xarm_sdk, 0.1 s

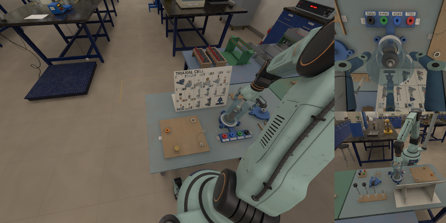R 377 -307 180, 0 0 -100, 49 87 0, 94, tips 0 -56 147, 48 27 147, -46 27 147. Base. Camera 41 198 718, 56 -9 -82, -16 -99 0
arm.set_servo_cartesian([377.2, -306.8, 179.6, 179.9, -0.1, 150.4])
arm.set_gripper_position(559)
arm.move_thumb(0.0, -55.8, 146.5)
arm.move_index(47.7, 27.2, 146.6)
arm.move_middle(-46.3, 26.8, 146.6)
base.move(0.0, 0.0, 0.0)

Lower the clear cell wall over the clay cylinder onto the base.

arm.set_servo_cartesian([376.2, -306.6, 176.8, 179.9, -0.1, 150.4])
arm.set_gripper_position(575)
arm.move_thumb(0.0, -57.8, 146.5)
arm.move_index(49.8, 28.8, 146.6)
arm.move_middle(-48.3, 28.4, 146.6)
